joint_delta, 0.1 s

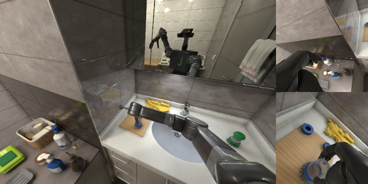R joints 59 30 -66 94 26 -99 89, 538 -187 73, 0 0 -100, 78 -63 0, 40, tips 14 19 124, 24 74 125, 6 73 125, -10 42 56, -22 42 51. L joints 18 131 32 123 126 -75 47, 275 246 479, 0 0 -100, -100 0 0, 96, tips 15 12 123, 21 -106 124, 4 -106 125, -13 -107 122, -28 -104 102. Torso joints 349. Base. Head -18 31. Camera 79 -27 615, 81 -27 -52, -32 -95 0

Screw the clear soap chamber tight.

R498499497499499502500485t504521495i499489498m500490498r500500500l500500500 L499500500500500500500500 B500500500 E501500
